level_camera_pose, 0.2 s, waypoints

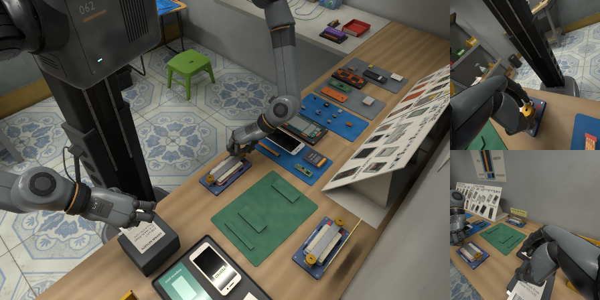R -187 617 375, 27 82 51, 88 0 -48, 34, tips 17 21 123, 26 72 124, 6 72 125, -13 40 67. L 72 761 675, -3 100 1, 99 3 13, 31, tips 17 -23 123, 26 -70 125, 6 -71 125, -13 -40 67. Base. Camera 819, 1 75 66, 100 -2 0
R453654344527582551588500452034t500500500i500500500m500500500r500500500 L518690419497600501599503513031t500500500i500500500m500500500r500500500 B500500500

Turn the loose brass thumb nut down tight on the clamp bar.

R453654344527582551588500452035t499500500 L518690419498600498582503558032m500501500r500500499
